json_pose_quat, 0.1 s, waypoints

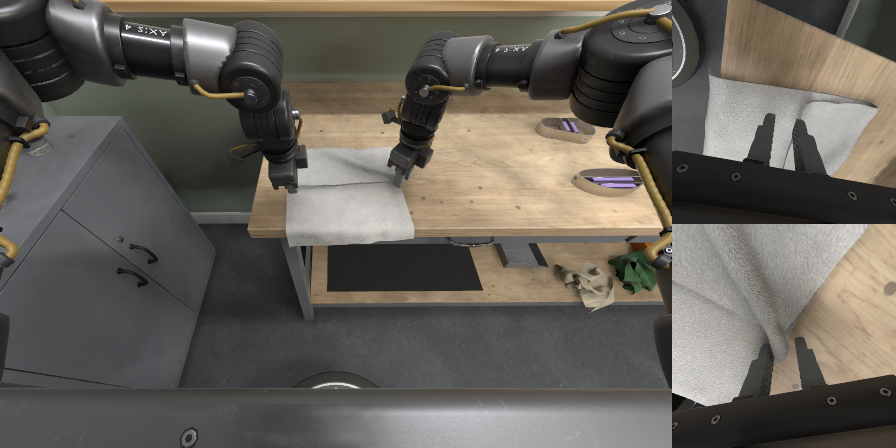R 621 -168 178, 7 0 -100, 76 -65 5, 26. L 557 99 229, 26 -2 -97, 96 8 25, 22. Base. Head 0 54. Camera 123 0 675, 58 0 -81, 0 -100 0
{"right": {"position": [0.621, -0.168, 0.178], "rotation": [0.012, 0.908, 0.417, 0.032], "gripper": 0.026}, "left": {"position": [0.557, 0.099, 0.229], "rotation": [0.103, 0.674, 0.728, 0.079], "gripper": 0.022}, "base": [0.000, 0.000, 0.000], "head": [0.001, 0.948]}

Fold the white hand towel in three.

{"right": {"position": [0.620, -0.170, 0.178], "rotation": [0.012, 0.908, 0.418, 0.032], "gripper": 0.042}, "left": {"position": [0.559, 0.100, 0.229], "rotation": [0.101, 0.683, 0.719, 0.080], "gripper": 0.042}, "head": [0.001, 0.943]}
